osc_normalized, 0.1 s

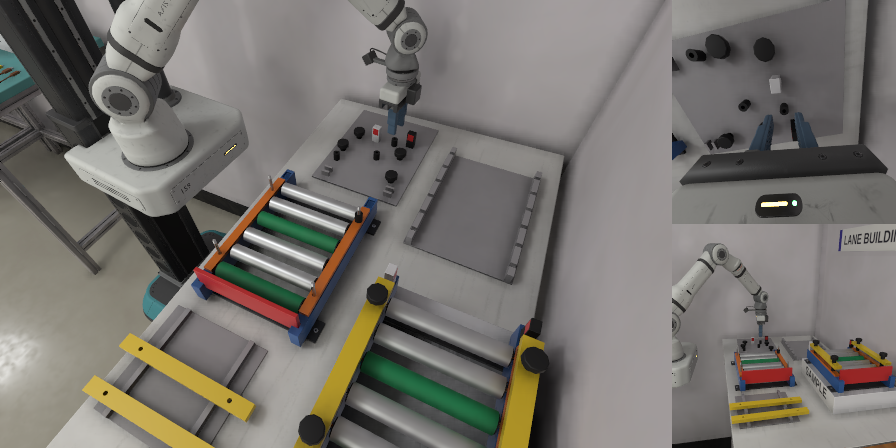R 516 347 929, 0 0 -100, 6 100 0, 30. Base. Camera 797 -386 1501, -34 53 -78, 86 51 -3

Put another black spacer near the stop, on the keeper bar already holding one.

[0.001, 0.000, -0.061, 0.000, 0.000, 0.000, 0.45, 0.000, 0.000, 0.000]
